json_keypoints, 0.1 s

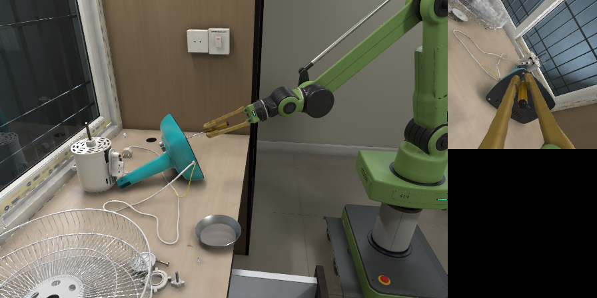R 353 -811 199, 30 -90 -31, -29 -40 87, 10. Camera 1252 -644 606, -88 -12 -46, -13 99 0
{"arm": {"points": [317.2, -703.0, 235.7, 357.5, -805.5, 185.9, 348.8, -817.1, 211.6]}}

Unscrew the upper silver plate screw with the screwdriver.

{"arm": {"points": [317.1, -704.4, 231.4, 352.2, -809.7, 184.7, 354.4, -815.5, 203.7]}}
